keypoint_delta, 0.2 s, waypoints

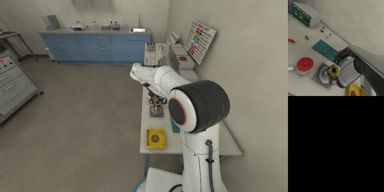R 103 558 547, 0 100 1, 100 0 -2, 60, tips 21 26 177, 34 107 178, 9 107 178, -14 57 93, -31 57 83. Camera 682, 0 68 73, 100 0 0

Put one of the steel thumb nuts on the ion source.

R501485499496500501505500500t500500500i500500500m500500500r500500500l500499500
